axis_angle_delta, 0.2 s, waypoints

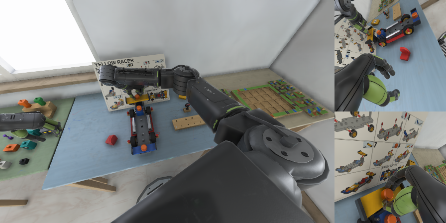R 583 -139 137, 1 0 -100, 37 -93 0, 25, tips 15 27 124, 24 68 125, 6 68 125, -10 43 56, -22 42 51. L 504 252 179, 0 1 -100, -2 100 1, 33, tips 16 -23 124, 24 -70 126, 6 -71 125, -10 -41 66, -21 -39 59. Base. Camera 88 -38 589, 53 -33 -78, -53 -85 0

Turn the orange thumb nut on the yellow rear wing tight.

right position: 0.0 -0.1 0.0; rotation: 0.00 0.00 1.00 15.0; gripper: 3.1; thumb: 0.0 -0.3 0.0; index: 0.0 0.2 0.0; middle: 0.0 0.2 0.0; ring: 0.0 0.0 0.0; little: 0.1 0.0 0.1
left position: 0.0 0.0 0.0; gripper: 3.2; thumb: 0.0 0.0 0.0; little: 0.1 0.0 -0.1
base: 0.0 0.0 0.0
